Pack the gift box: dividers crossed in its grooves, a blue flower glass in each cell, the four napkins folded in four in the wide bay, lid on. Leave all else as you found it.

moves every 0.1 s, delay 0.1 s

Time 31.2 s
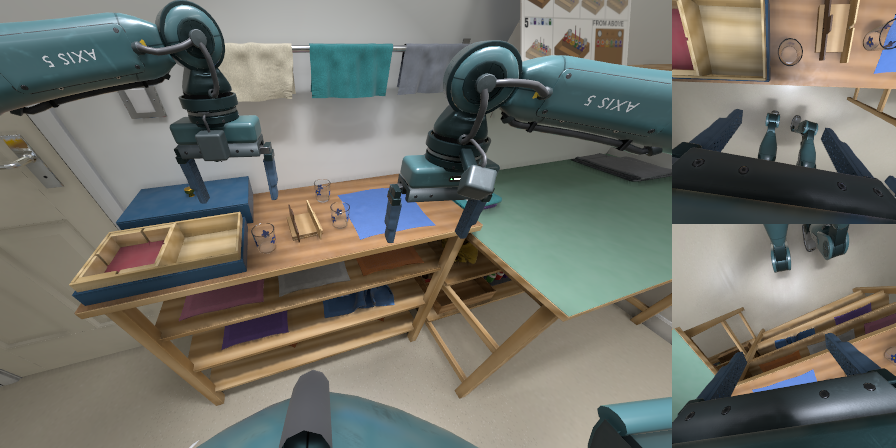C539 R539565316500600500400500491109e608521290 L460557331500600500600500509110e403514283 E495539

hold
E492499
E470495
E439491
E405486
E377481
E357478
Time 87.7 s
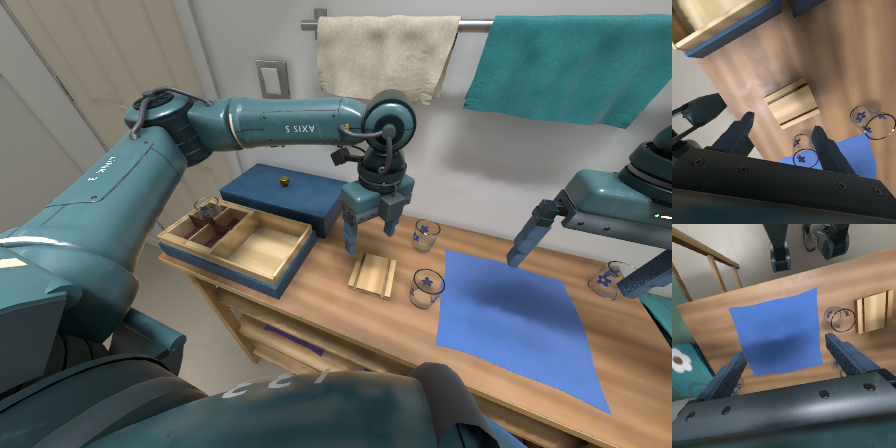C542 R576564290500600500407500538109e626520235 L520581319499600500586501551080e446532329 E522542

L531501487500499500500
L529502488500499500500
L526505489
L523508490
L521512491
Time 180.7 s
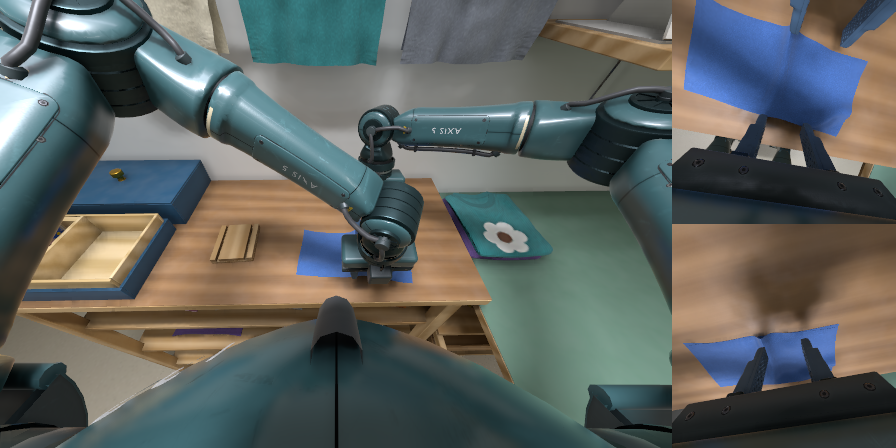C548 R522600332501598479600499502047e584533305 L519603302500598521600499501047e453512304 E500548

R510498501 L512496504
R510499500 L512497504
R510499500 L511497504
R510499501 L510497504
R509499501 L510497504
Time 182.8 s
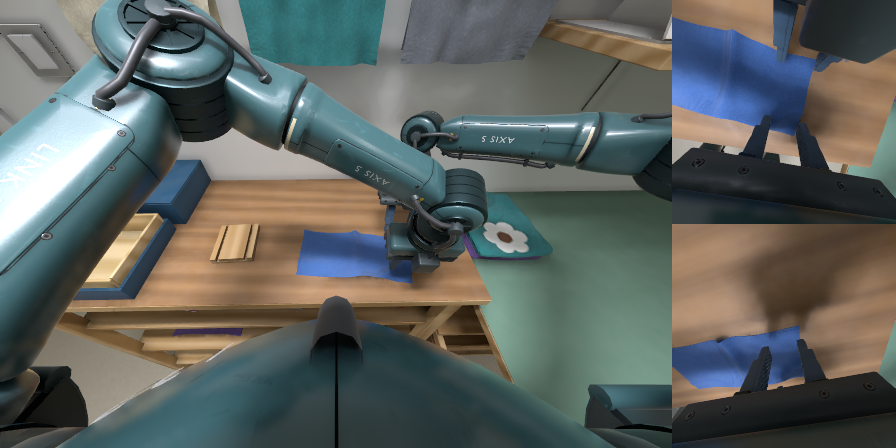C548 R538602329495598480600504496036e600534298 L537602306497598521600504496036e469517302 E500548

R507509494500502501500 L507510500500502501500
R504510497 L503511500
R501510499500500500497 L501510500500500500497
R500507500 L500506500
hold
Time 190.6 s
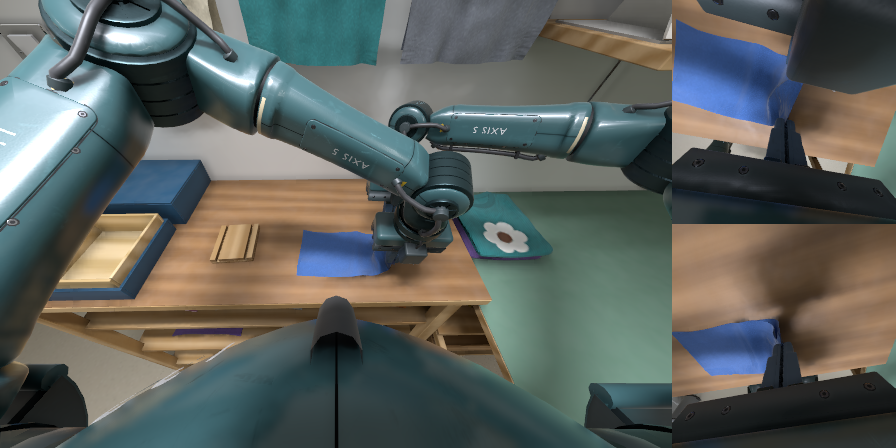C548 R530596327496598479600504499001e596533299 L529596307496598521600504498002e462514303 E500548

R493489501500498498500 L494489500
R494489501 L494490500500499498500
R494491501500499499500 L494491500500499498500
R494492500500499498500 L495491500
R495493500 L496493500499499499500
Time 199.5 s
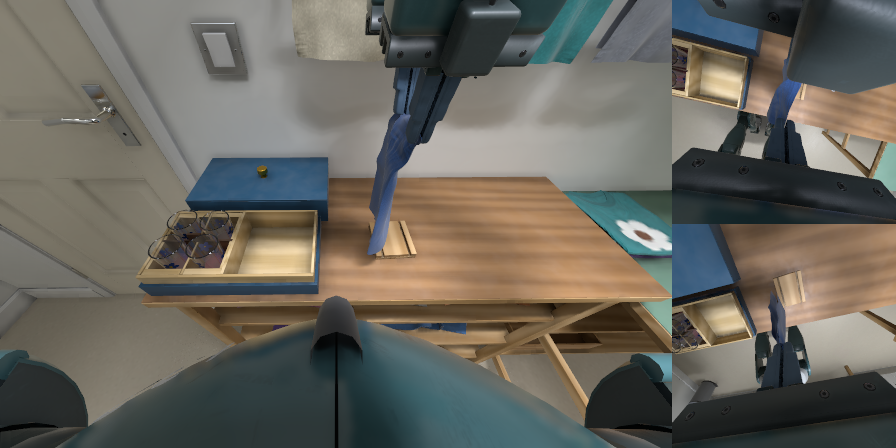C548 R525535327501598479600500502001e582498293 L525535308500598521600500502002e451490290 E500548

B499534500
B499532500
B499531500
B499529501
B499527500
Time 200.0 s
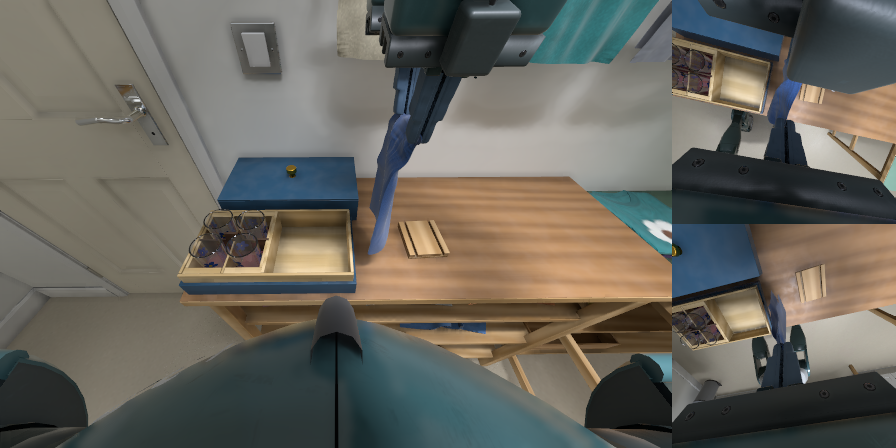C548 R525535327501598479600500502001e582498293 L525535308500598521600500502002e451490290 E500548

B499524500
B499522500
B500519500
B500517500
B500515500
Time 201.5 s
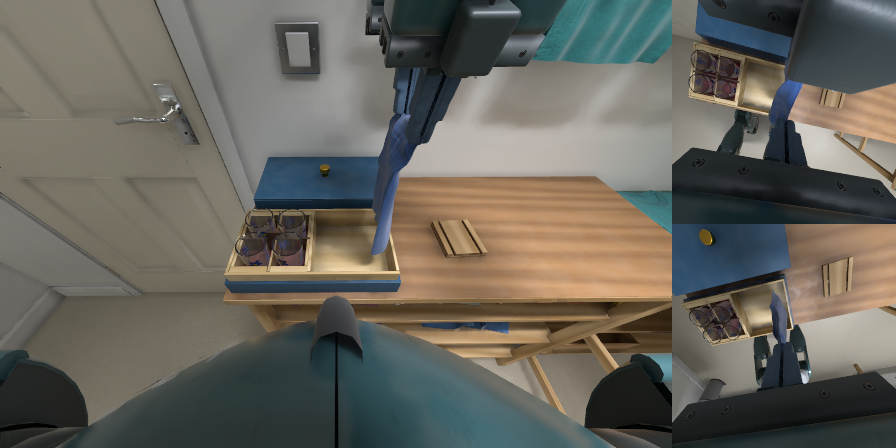C548 R525535327501598479600500502001e582498293 L525535308500598521600500502002e451490290 E500548

hold
hold
hold
hold
hold
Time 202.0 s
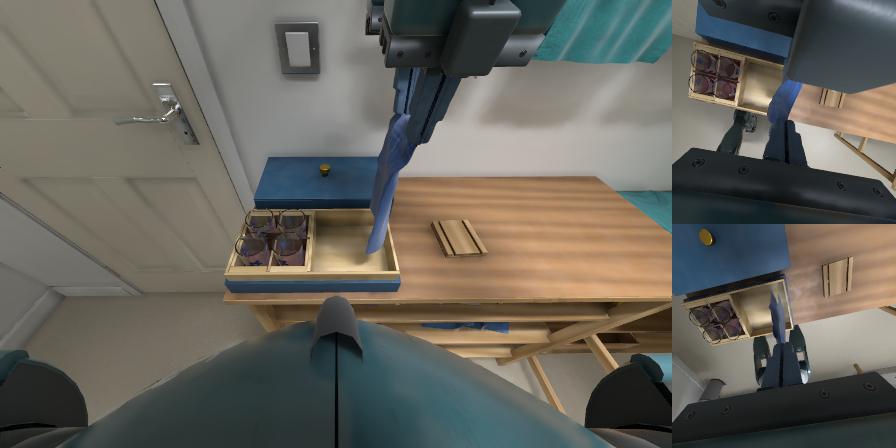C548 R525535327501598479600500502001e582498293 L525535308500598521600500502002e451490290 E500548

hold
hold
hold
R501503500 L501503500
R502506500 L502506500
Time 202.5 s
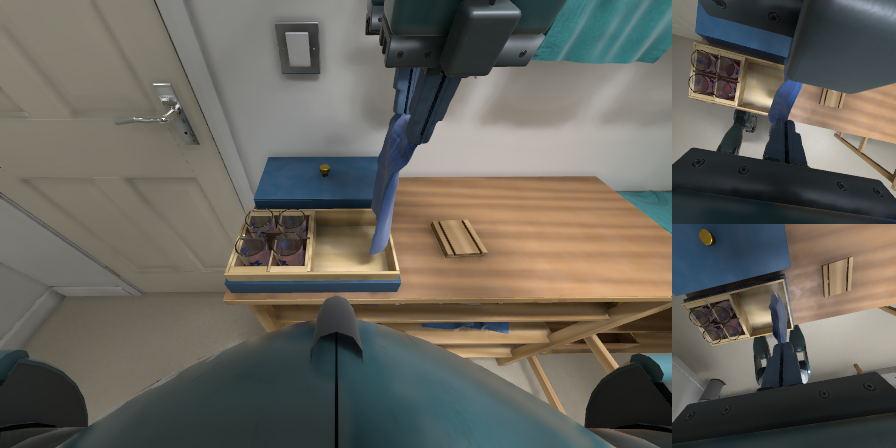C548 R525535327501598479600500502001e582498293 L525535308500598521600500502002e451490290 E500548

R503509500 L502509499
R503509499 L502509499
R502509499500501500500 L503510499
R502510500 L504510499
R503511500 L503511500
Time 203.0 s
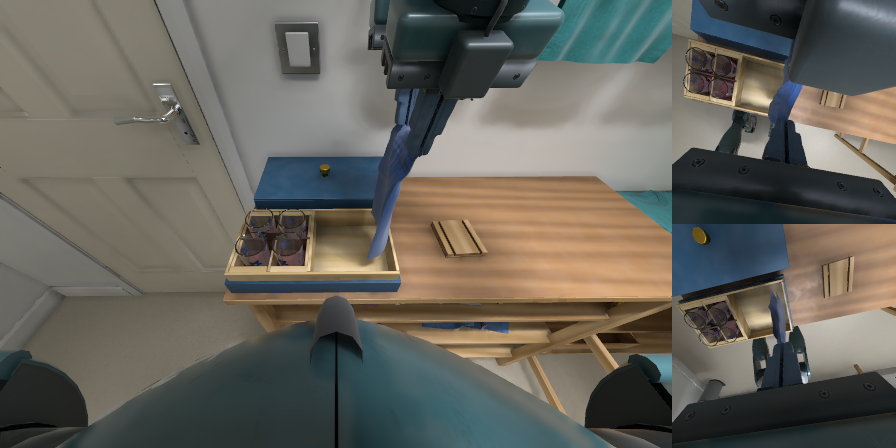C548 R526539327500598479600500502001e584500293 L526539308500598521600500502002e452491291 E500548

R503512500 L502511500
R502512500 L502512499
R501512500 L501512499
R500512500 L500513500
R499513500 L499513500
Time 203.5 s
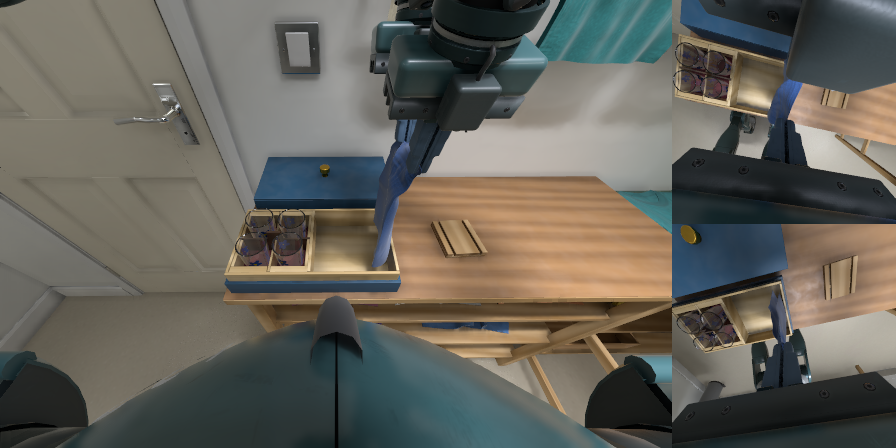C548 R527545326500598479600500501001e587503294 L528545307499598521600500501002e452493293 E500548

R497512500 L496512500
R494511500 L493510500
R491510500 L492510500
R490510500 L491510500
R491510500 L490510500
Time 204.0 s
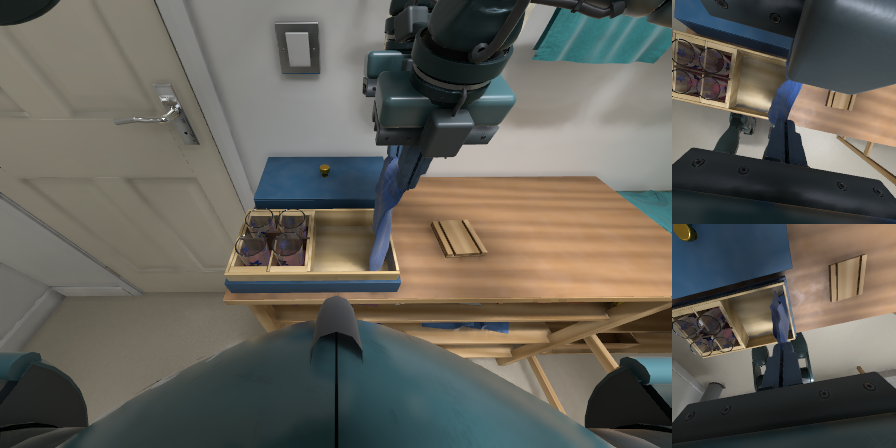C548 R525551326500598479600500501001e586505295 L525552307500598521600500501002e450495295 E500548

R490510500 L490510499
R490509500 L491509499
R490509500 L491509500
R491509500 L490509500e491500500
R491509500 L490509500
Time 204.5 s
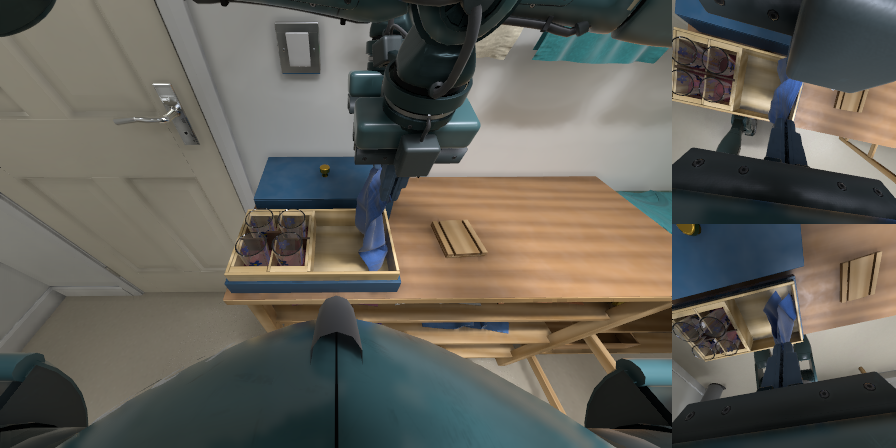C548 R520556326500598479600500501001e583507297 L520557307500598521600500501002e445497296 E500548

R491508500 L491508500
R491508500 L491508500
R492508500 L492508500
R493507500 L493507500
R493507500 L493506500
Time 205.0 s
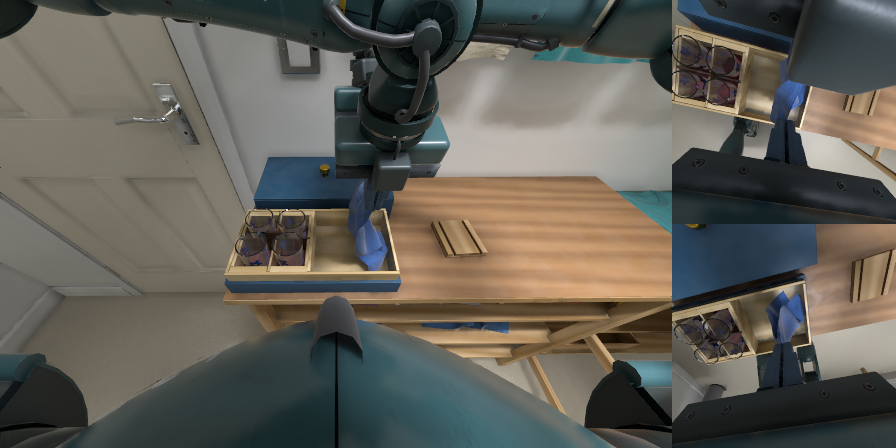C548 R515561326501598479600500501001e579508299 L515561307500598521600500501002e441498296 E500548

R493507500 L493506499
R493506500 L493506500
R494505500 L494506500
hold
hold
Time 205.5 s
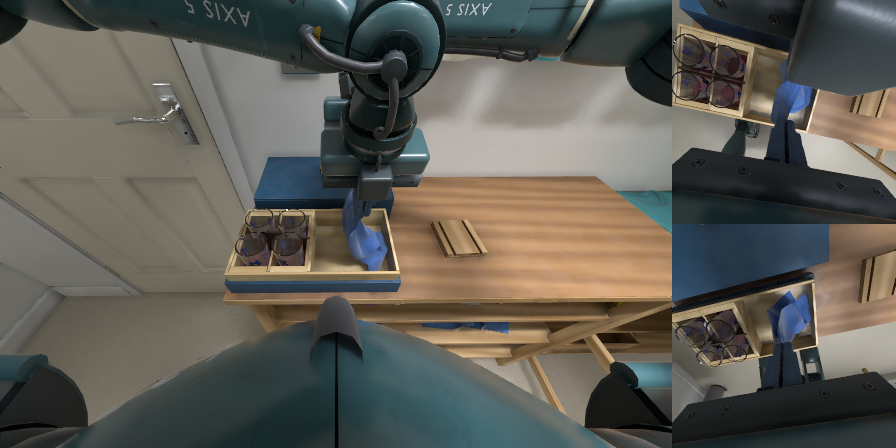C548 R511564326500598479600500501001e577510301 L512565307500598521600500501002e437499297 E500548

hold
hold
hold
R502496501 L501496500
R503492501 L503491500
R504489501 L505489500
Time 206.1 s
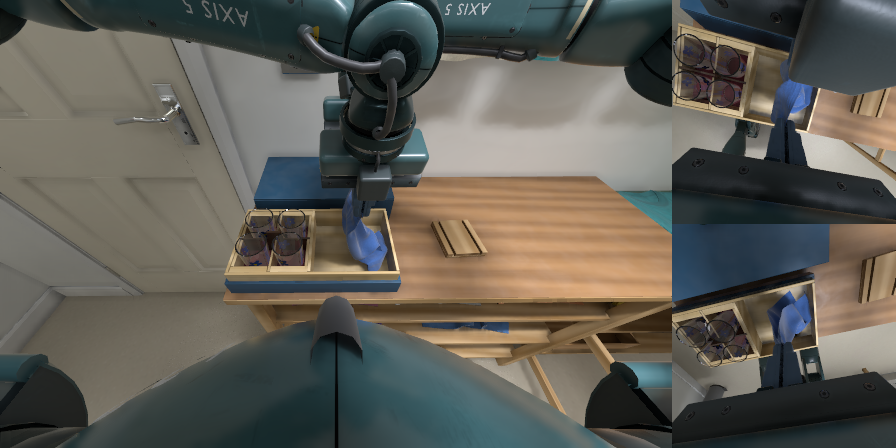C548 R512563327500598479600500501001e577509301 L512564307500598521600500501002e437499297 E500548

R505489500 L505489501
R505488501 L505488501
R505487501 L505487500
R505487500 L505487500499501500500
R505487500e502493496 L505487501
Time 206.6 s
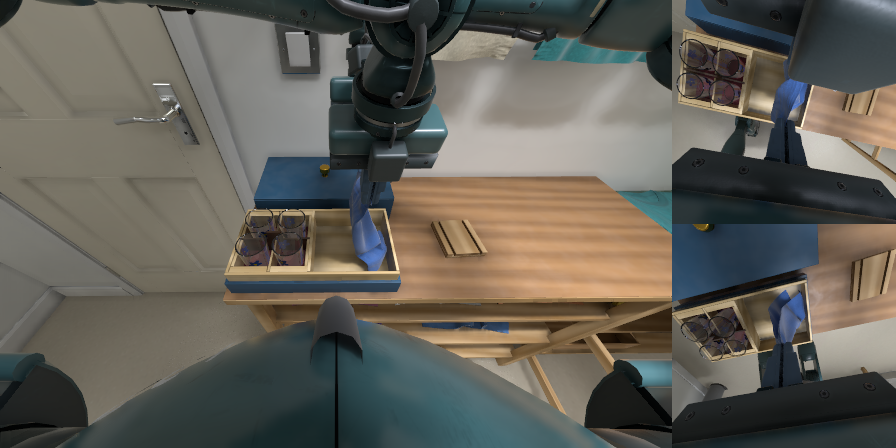C548 R514557327500598479600500501001e578507299 L514557308500598521600500501002e439497296 E500548

R505487501e501492496 L505486501
R505486501e501493496 L505486501
R506486501 L506486500
R507485501 L507485500
R507485501 L507485500
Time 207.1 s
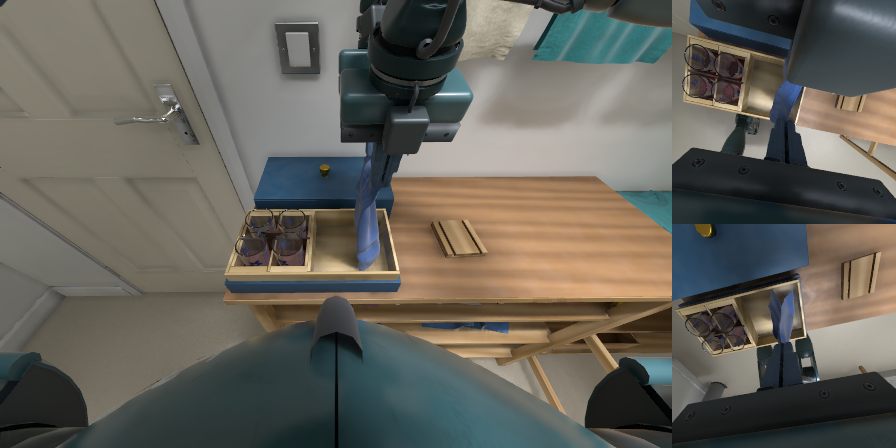C548 R517550327500598479600500501001e579504297 L517550308500598520600500501002e442495295 E500548

R507485500 L508485500
R508485500 L508485500
R509484500 L508484500
R508484501 L508484500e508492493
R508484501 L509484500
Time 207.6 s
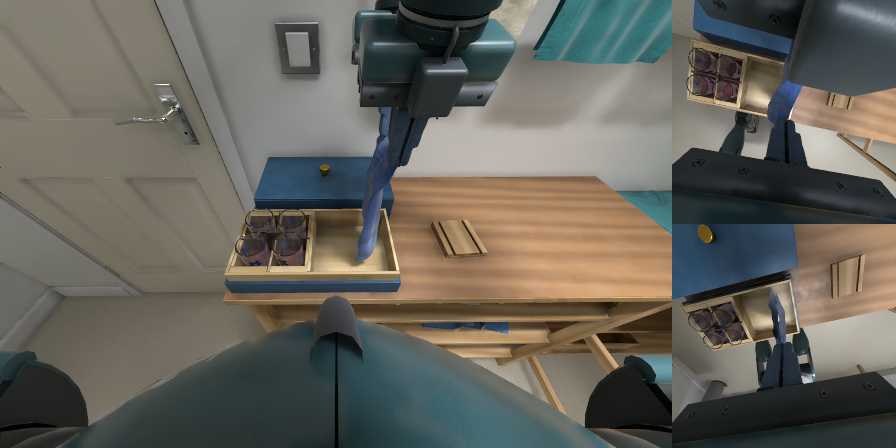C548 R522541327500598479600500501001e581501295 L522541308500598520600500501002e446493293 E500548

R509485500 L509485500
R511486500 L510487500
R514491500e507492492 L514491500
R517496500e509491490 L517496500
R519499500e512495491 L519499500
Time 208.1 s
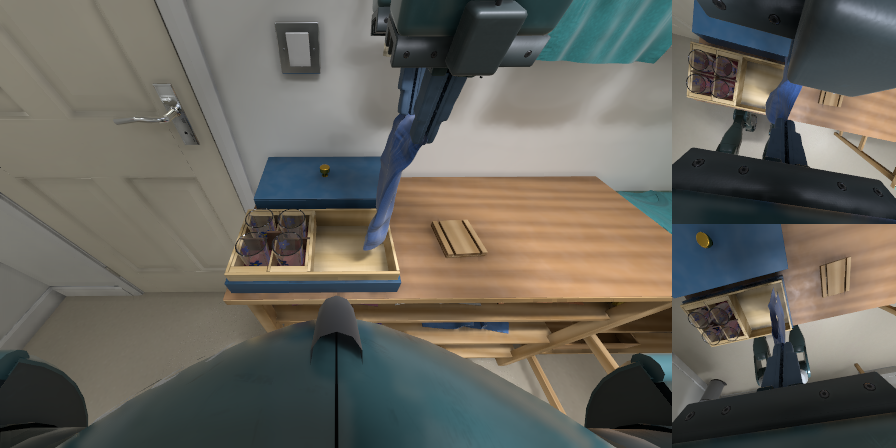C548 R528535327500598479600500501001e583498292 L528535308500598520600500501002e452490290 E500548

R519500501e513500494 L520500500
R520500501e514501495 L520500500
R520501500e514502495 L520500500
R519501500e513502494 L519501500
R518503500e511499492 L518503500
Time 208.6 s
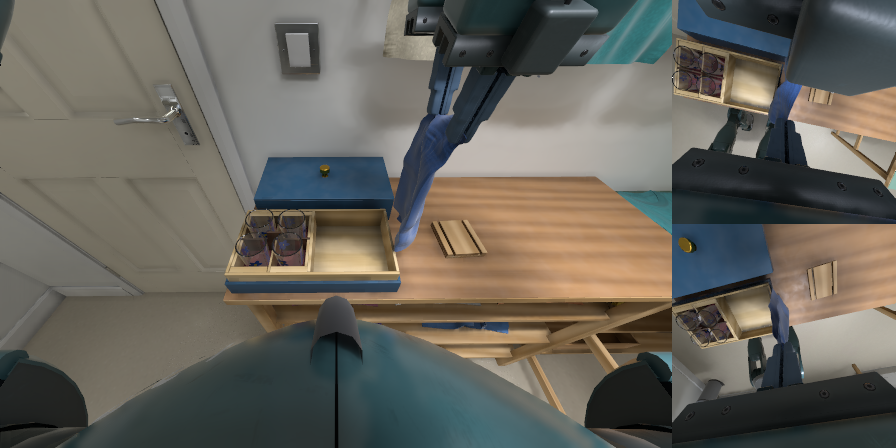C548 R538535327500598479600500501001e590498288 L538535308499598520600500501002e463491289 E500548

R515508500e509497492 L515508500
R510514500e508500495 L511513500
R506517501 L506517500
R503519501 L503519500
R500520500 L499520500
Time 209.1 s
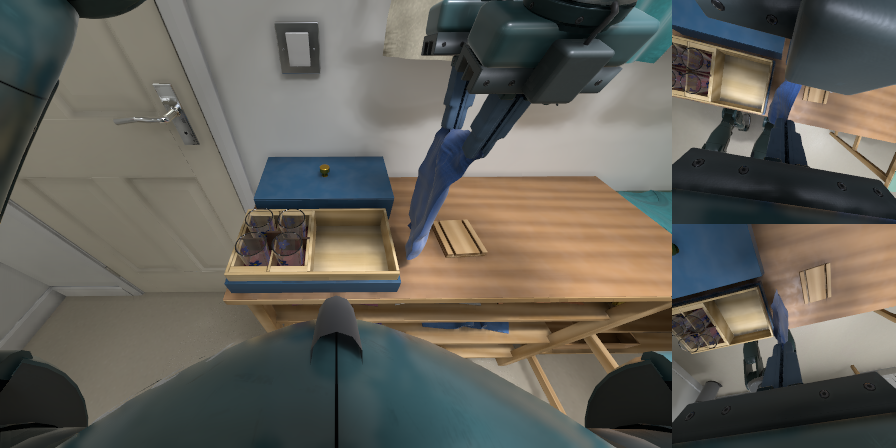C548 R544541327500598479600500501001e595498286 L544541308500598520600500501002e470494288 E500548

R496520500 L496519500
R493518500 L493518500
R491517500 L491517500
R487514500 L488514500
R484511500 L484511500
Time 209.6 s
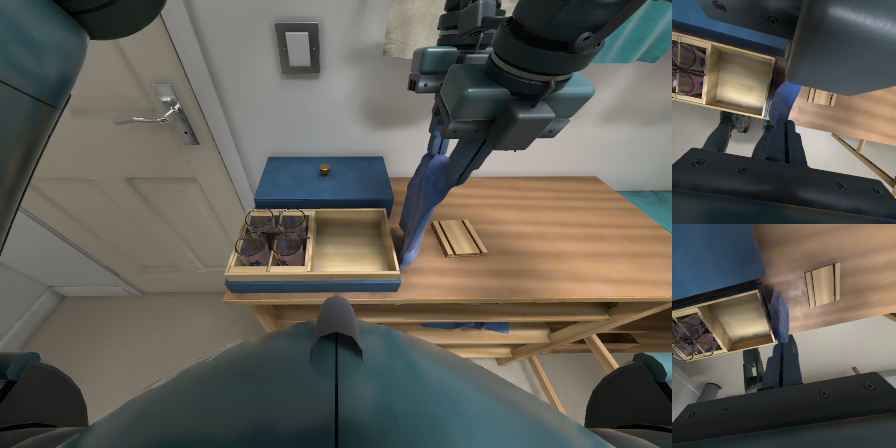C548 R541551327501598479600500501001e596501288 L541551308500598520600500501002e467496292 E500548

R482509500 L482509500
R482508500 L482509499
R483508500 L483509499
R483509500 L483509500
R483509500500501501500e488499506 L483508500
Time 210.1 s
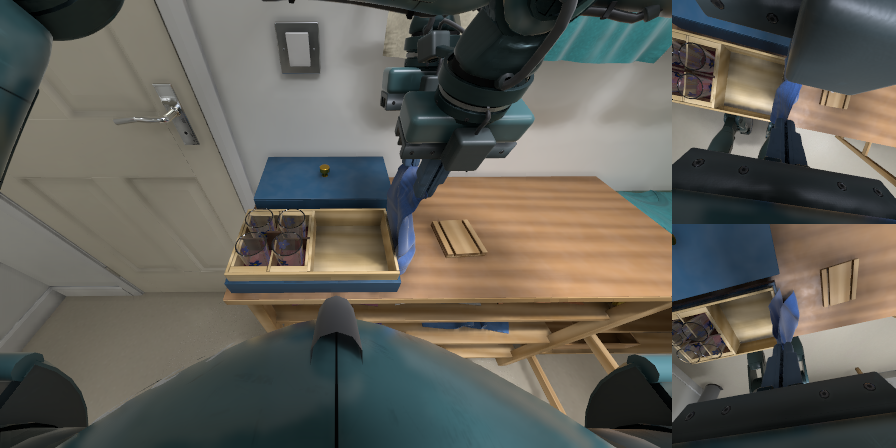C548 R532556327501598479600500501001e591502291 L532556308500598520600500501002e458497295 E500548

R483508500 L483508500
R483508500500500500500 L484509500
R484509500 L484509500e485499500
R484509500 L484509500
R485509500 L485508499
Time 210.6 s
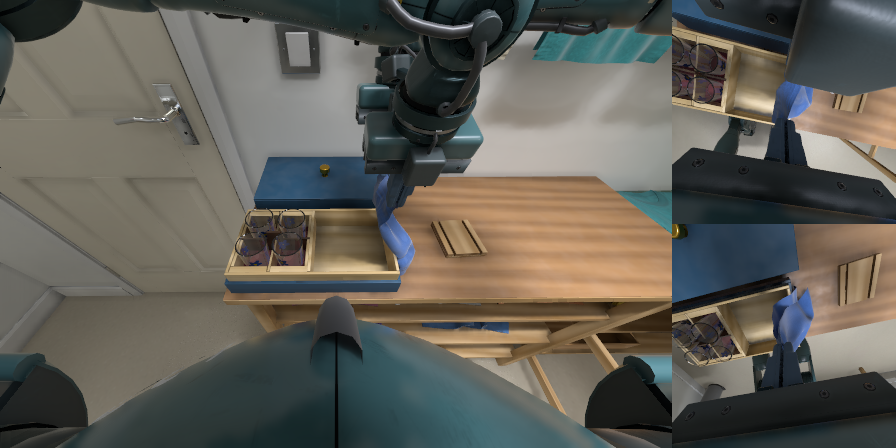C548 R523560327500598479600500501001e584503295 L523561308500598520600500501002e449497296 E500548

R485509500 L485509499
R486509500e491507507 L485509500
R486508500 L486508500
R486508500 L486508500
R486508500 L486508500
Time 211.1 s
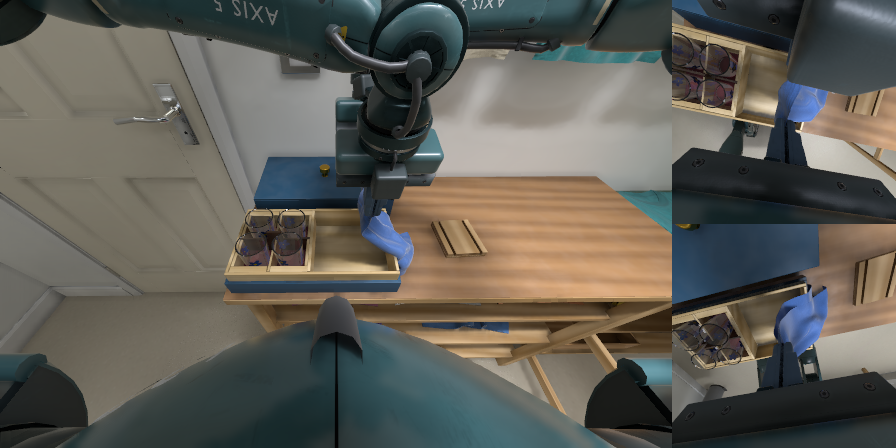C548 R515565327500598479600500501001e579506298 L515565308500598520600500501002e441498297 E500548

R486507500 L486508500
R487507500 L487507500
R488507500 L488507499
R488507500 L488507499
R488507500 L488507500
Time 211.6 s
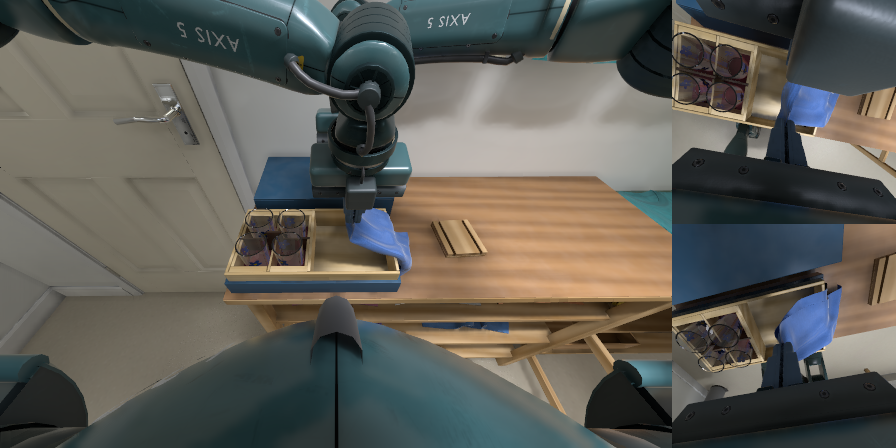C548 R508569327500598479600500501001e573507301 L508569308500598520600500501002e435500297 E500548

R489506500 L489506500
R489506500 L490506500
R490506500 L490505500
R491505500 L491505500
R494503500 L494503500
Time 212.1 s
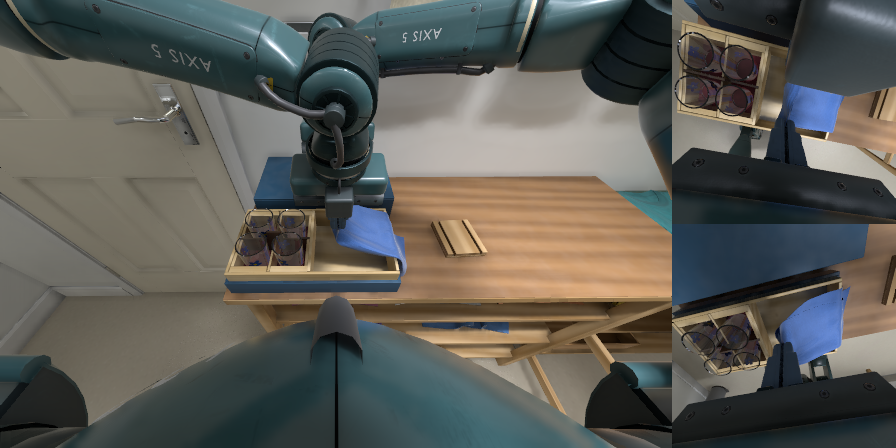C548 R502572327500598479600500501001e568509302 L502572308500598520600500501002e429502297 E500548

R498501500
hold
hold
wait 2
R497501500 L497502500
R494503501 L494503500e495498498
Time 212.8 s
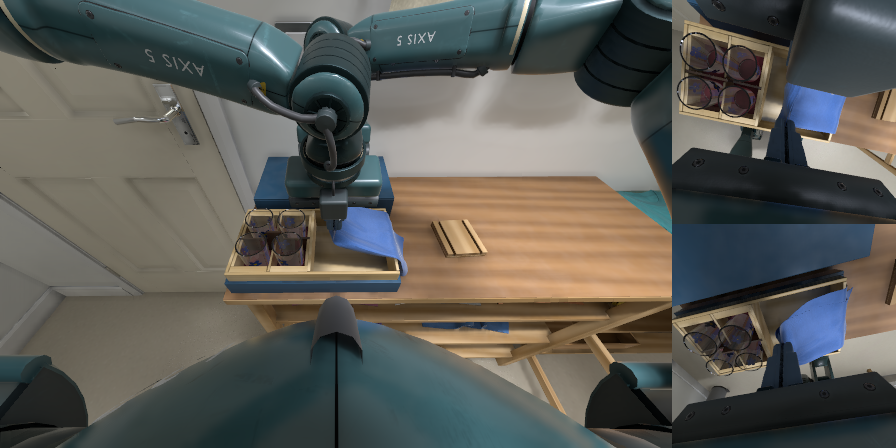C548 R501573327500598479600500501001e566510303 L501573308500598520600500501002e428502297 E500548

R491504501 L491505500
R490505501 L490505501
R489506501 L489506501
R489506501 L489506501501499500500
R488506501 L489506500
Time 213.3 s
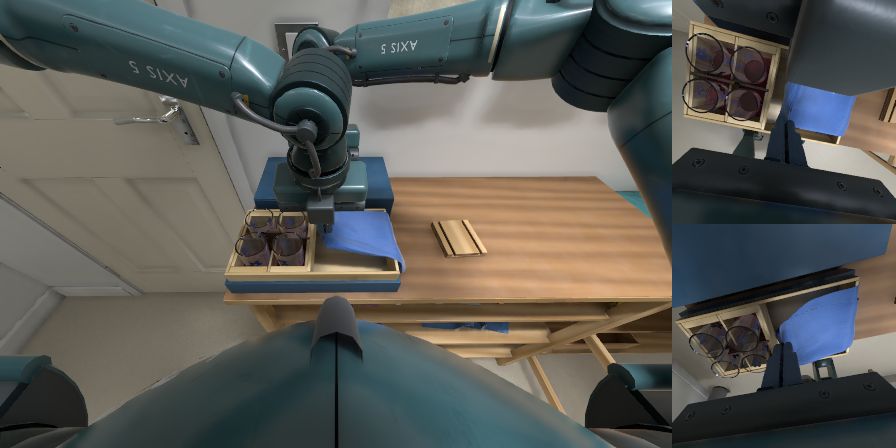C548 R497575327500598479600500501001e562511304 L497576308500598520600500501002e424503296 E500548

R488505501 L489506500
R489505500 L489506500
R490506500 L490506500
R492506500 L491505500
R493504500 L493504500
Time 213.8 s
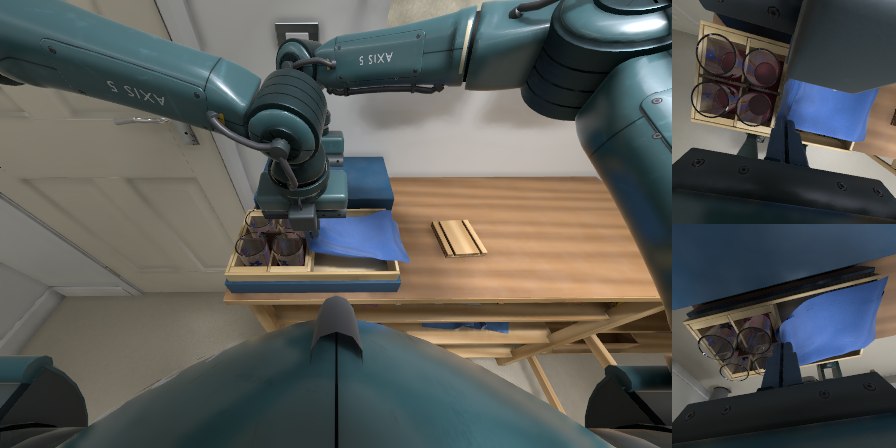C548 R491578328500598479600500501001e556514305 L491579309500598521600500501002e419505295 E500548

R496502500 L496502500
hold
L500500500
hold
hold
R503501501 L503501500
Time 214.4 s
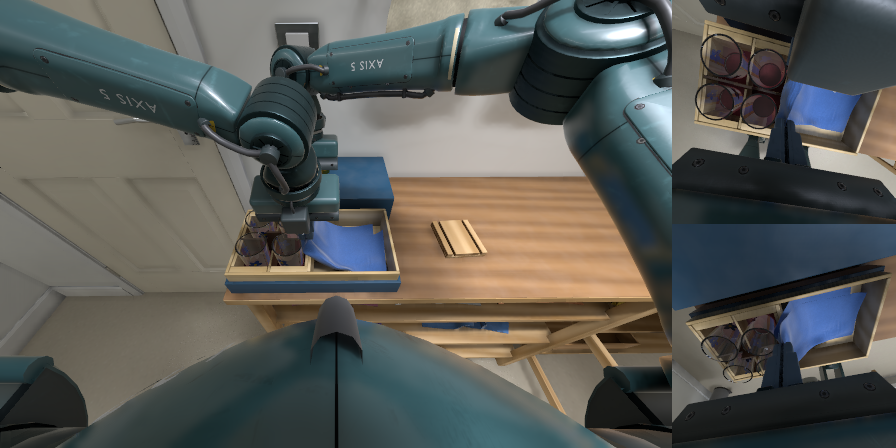C548 R489580328500598479600500501001e555515305 L489580309500598521600500502002e417505295 E500548

R506502501 L506502501
R508502502 L508502502
R509502502 L509502501
R509503501 L509502501
R509503501 L509503501
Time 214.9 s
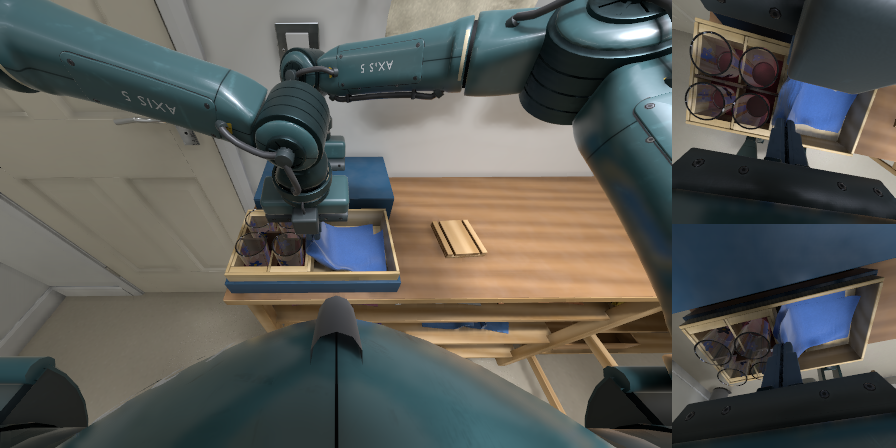C548 R492580328500598479600500501001e557515305 L492581309500598521600500502002e420506296 E500548

R510504501 L509504501
R510505501 L510506501
R510507501 L510507501
R510507501 L510507501
R510507501 L510507500e511500503
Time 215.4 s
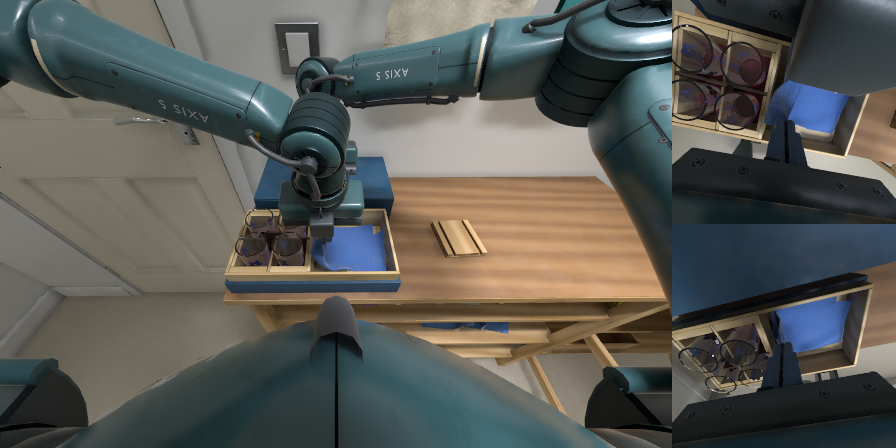C548 R498583329500598479600500501001e562515305 L498584310500598521600500502002e425507299 E500548

R510507501 L510507500
R510507501 L510507501
R510508501 L510508501
R511508501 L511508501
R511508501 L511507501
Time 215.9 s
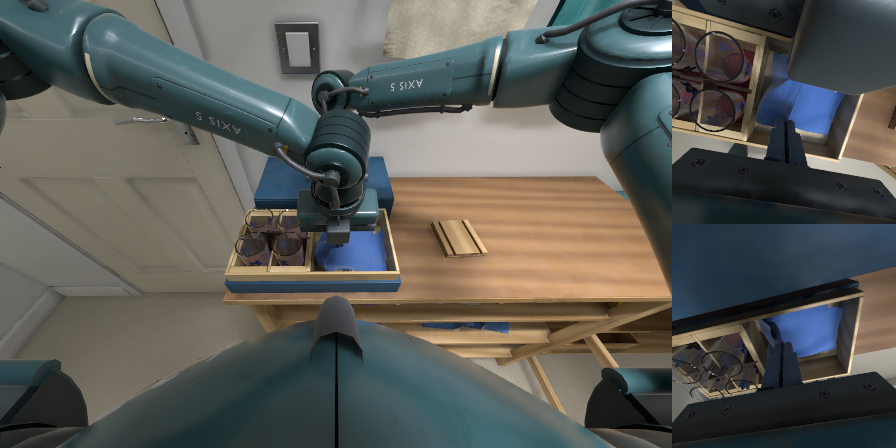C548 R503587329500598479600500501001e567517305 L503588310500598521600500502002e432508301 E500548

R510508500 L510508500
R509509500 L509509500
R509509500 L509510500
R509509500 L509509500
R509509500 L509509500
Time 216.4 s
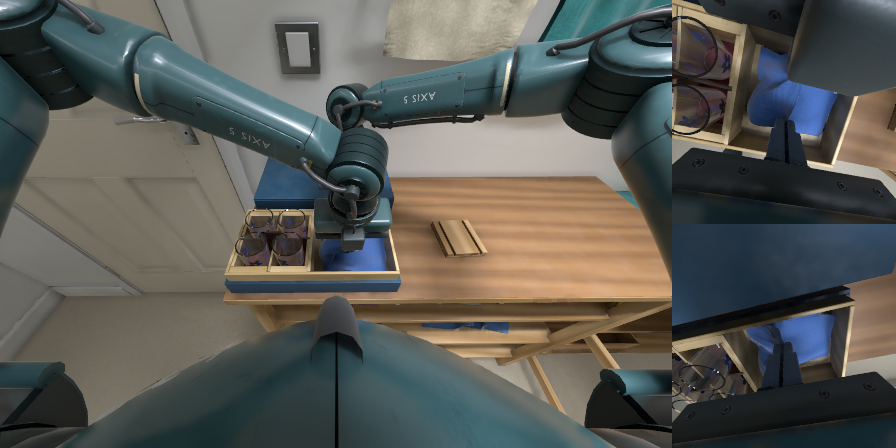C548 R508592329500598479600500501001e571519305 L508592310500598521600500502002e438511303 E500548

R509509500 L509509500
R509509501 L509509500
R508509500 L508509500
R507509500e504500499 L507509500
R507508500 L507508500
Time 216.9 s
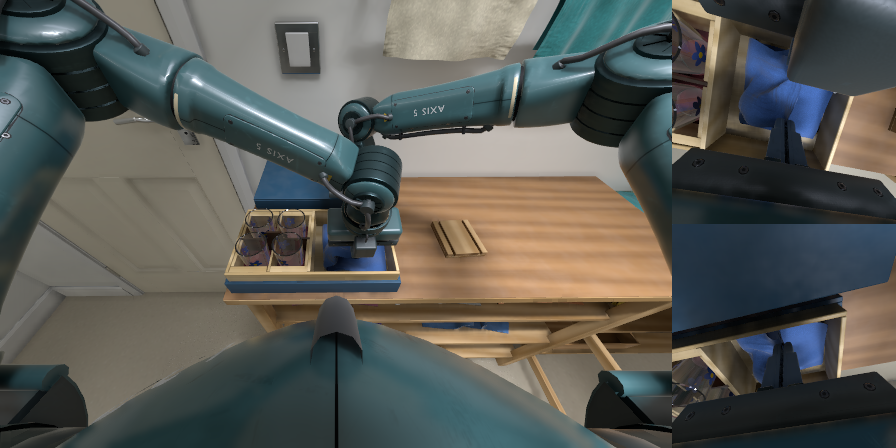C548 R513597329500598479600500501001e575521305 L513597310500598521600500502002e443514305 E500548

R506508500 L506508500
R506508500 L506508500
R506508500 L505508500
R505508500 L505508500
R504507500 L505507500
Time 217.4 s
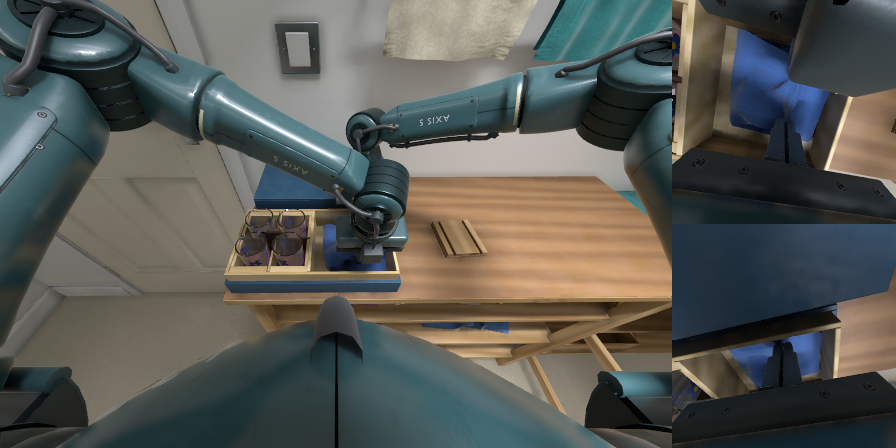C548 R516601329500598479600500501001e577522305 L516601310500598521600500501002e447517306 E500548

R504506501 L504506500
hold
R501501500 L501501500
hold
hold
hold
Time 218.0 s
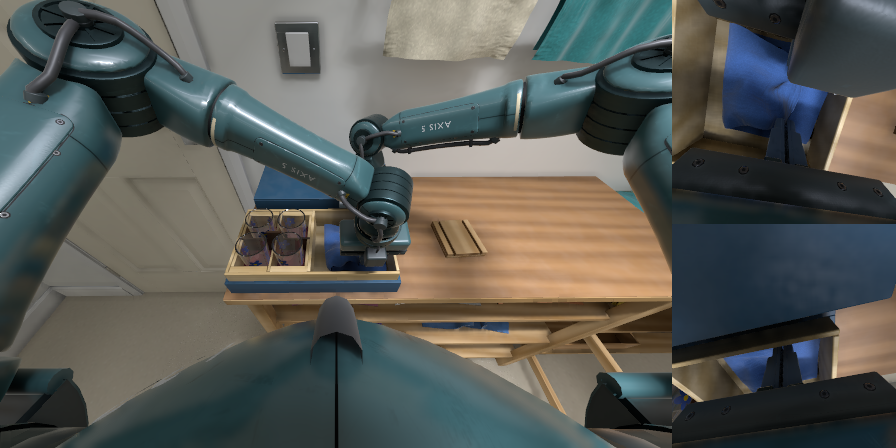C548 R517603329500598479600500501001e578523305 L518603310500598521600500501002e449518306 E500548

R503502500 L503502500499501500500
R505504500 L506504500
R505504500
R502501500
hold
hold
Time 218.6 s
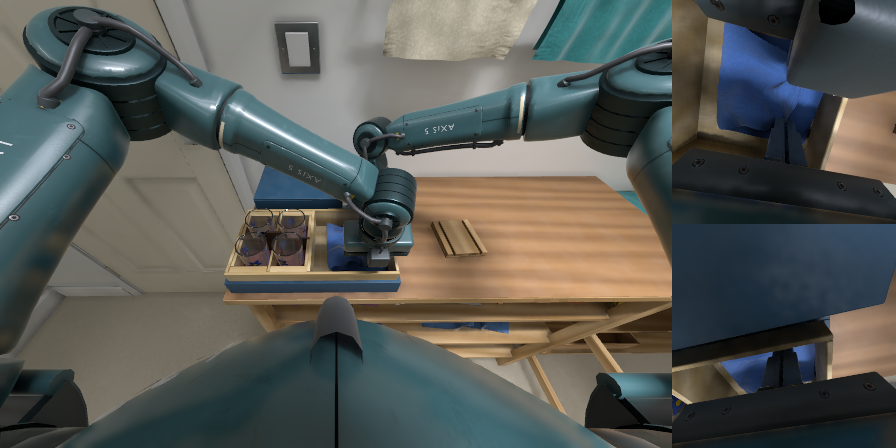C548 R519604329500598479600500501001e579523305 L519605310500598520600500501002e451519306 E500548

R502500500500500500510 L502500500500500500510
R503500500500500500514 L504500500500500500514
R504500500 L504500500
R504500500500500500508 L504500500500500500509
R504500500 L504500500
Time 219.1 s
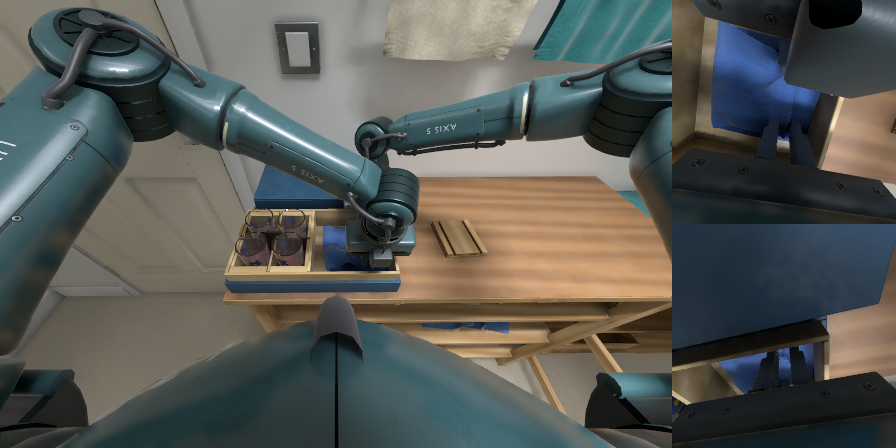C548 R520604329500598479600500501015e580523305 L520604310500598520600500501016e452520306 E500548

R504500501500500500507 L504500500500500500507
R504500501 L504500500
R504500500 L504500500
hold
hold
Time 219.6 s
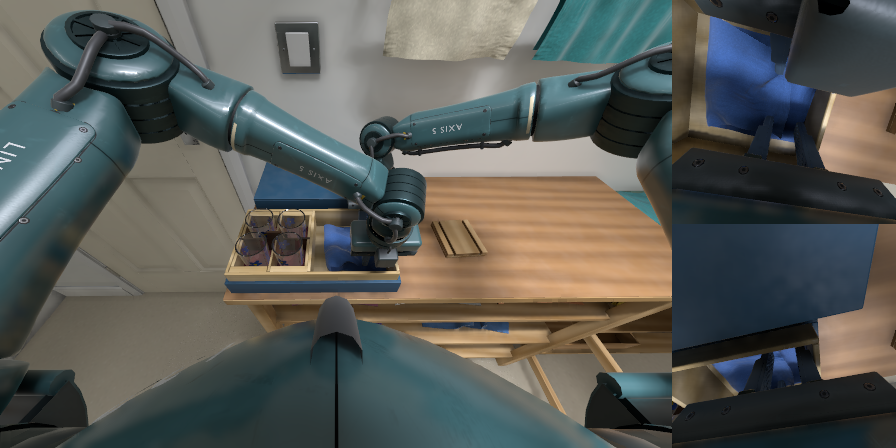C548 R522604330500598479600500501029e581523304 L522604310500598520600500501029e454520306 E500548

hold
R501496500 L501496500
R501491500 L501491500
R501487500 L501487500e499490497
R501486500 L501485500
R501485500 L501484500
